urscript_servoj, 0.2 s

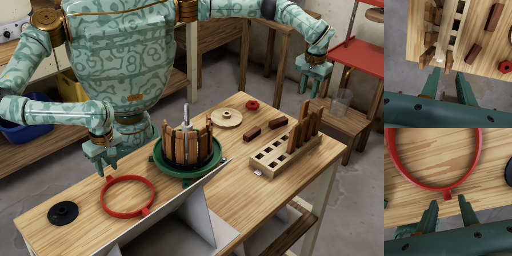R joints 73 41 -79 107 -145 110 8, 455 -181 58, 0 0 -100, 35 -94 0, 38. L joints 96 71 -84 79 126 -115 -23, 489 514 182, 0 0 -100, -94 -35 0, 30. Torso joints 315. Base. Camera 1391 -283 921, -73 30 -61, 39 92 -1
servoj([1.2794, 0.7241, -1.3717, 1.8700, -2.5248, 1.9174, 0.1373]) # right
rq_move(168) # right
servoj([1.6681, 1.2366, -1.4622, 1.3823, 2.2073, -1.9994, -0.4074]) # left
rq_move(185) # left
set_torso([0.315])
set_base([0.000, 0.000, 0.0000])

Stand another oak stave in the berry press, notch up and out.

servoj([1.6109, 1.2365, -1.4604, 1.3821, 2.1573, -1.9197, -0.4496]) # left
set_base([0.000, 0.000, -0.0003])
